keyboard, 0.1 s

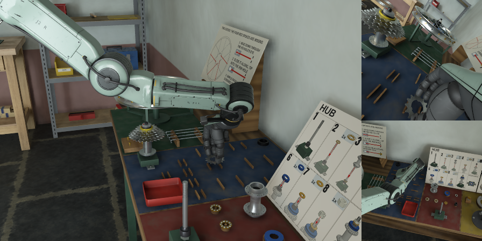R 105 539 1022, 0 100 1, -26 -1 97, 39, tips 19 28 149, 31 83 150, 8 88 150, -13 51 68. Base. Camera 586, 0 38 92, 100 1 0

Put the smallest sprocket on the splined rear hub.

> r1 x15
